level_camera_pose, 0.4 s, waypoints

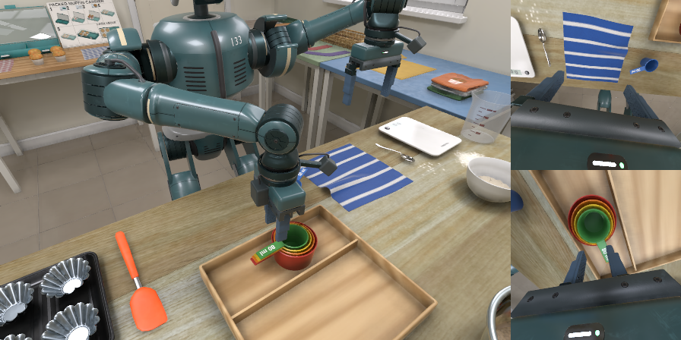R 35 421 385, 0 100 -1, 37 0 -93, 38. L 271 285 687, 0 100 0, -91 0 -42, 110. Base. Camera 528, -1 60 80, 100 1 0
R509605346500600499537500407038 L568571422500600500409500458110 B500500500

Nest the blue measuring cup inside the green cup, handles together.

R514605362499600499469499405038
